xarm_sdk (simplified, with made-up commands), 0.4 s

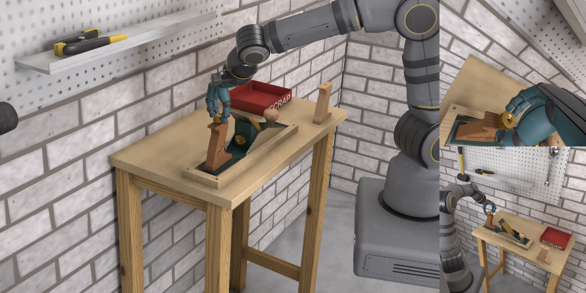R 500 -34 145, -1 1 -100, 65 -76 -2, 31, tips 13 18 104, 20 61 105, 5 61 105. Base. Camera 247 1173 669, 18 -88 -44, -98 -22 3
arm.set_servo_cartesian([499.7, -33.6, 144.5, -179.1, -0.2, 40.8])
arm.set_gripper_position(324)
arm.move_thumb(12.9, 17.5, 104.2)
arm.move_index(19.8, 61.0, 105.3)
arm.move_middle(5.3, 60.7, 105.3)
base.move(0.0, 0.0, 0.0)

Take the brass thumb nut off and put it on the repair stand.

arm.set_servo_cartesian([501.4, -33.0, 143.7, -180.2, 0.0, -12.7])
arm.set_gripper_position(325)
arm.move_thumb(12.2, 17.9, 104.2)
arm.move_index(19.8, 60.2, 105.3)
arm.move_middle(5.3, 61.3, 105.3)
